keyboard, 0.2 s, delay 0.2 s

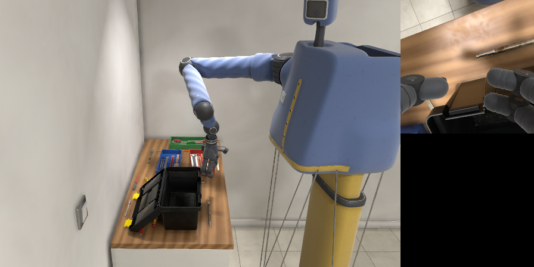R 69 881 1573, 3 99 13, -37 14 -92, 40, tips 0 -32 159, 15 30 160, -15 30 160. Base. Camera 1061, 1 39 92, 100 -1 0

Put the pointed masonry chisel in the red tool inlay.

> d2 f14 s33 i1 q8 j1
